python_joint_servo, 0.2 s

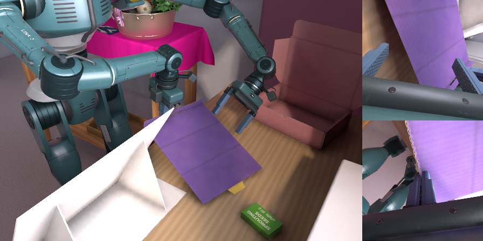R joints 69 1 -93 86 -101 84 4, 344 89 122, -16 3 -99, 97 -16 -17, 1. L joints 73 46 -107 61 148 -65 142, 493 233 102, -13 -73 -67, -41 -58 71, 110. Torso joints 477. Base. Camera 987 -531 674, -57 62 -54, 74 68 0
right.servo_j([1.205, 0.017, -1.625, 1.493, -1.764, 1.470, 0.075])
right.gripper.move(0.001)
left.servo_j([1.272, 0.800, -1.873, 1.073, 2.580, -1.130, 2.473])
left.gripper.move(0.110)
torso.move(0.477)
base.move(0.000, 0.000, 0.000)

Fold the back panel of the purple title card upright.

right.servo_j([1.205, 0.019, -1.625, 1.498, -1.765, 1.470, 0.077])
right.gripper.move(0.000)
left.servo_j([1.274, 0.803, -1.874, 1.081, 2.579, -1.125, 2.476])
base.move(0.006, 0.017, -0.039)
